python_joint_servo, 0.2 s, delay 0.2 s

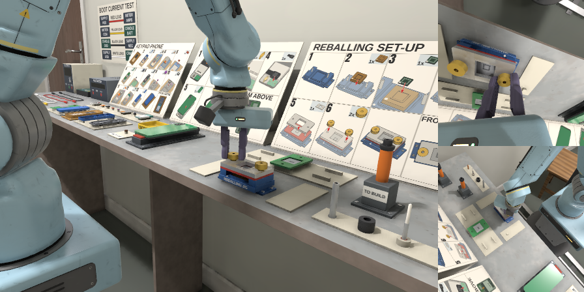R joints 43 20 28 130 -26 39 -44, 405 -121 53, 0 0 -100, -52 85 0, 20. Torso joints 412. Camera -29 -548 237, 66 70 -27, 73 -69 2
arm.servo_j([0.756, 0.342, 0.495, 2.272, -0.462, 0.674, -0.765])
arm.gripper.move(0.020)
torso.move(0.412)

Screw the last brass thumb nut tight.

arm.servo_j([0.554, 0.325, 0.267, 2.250, -0.314, 0.664, -0.016])
arm.gripper.move(0.000)
